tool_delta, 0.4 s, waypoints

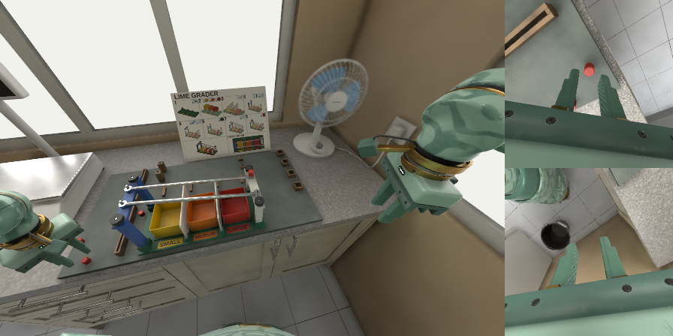R 267 300 190, 0 100 1, 19 -1 98, 31. L -465 475 158, 0 100 0, -54 0 -84, 28. Base. Camera 534, 0 69 72, 100 0 0

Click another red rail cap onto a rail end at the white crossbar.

L501499530500500500500 B500500500
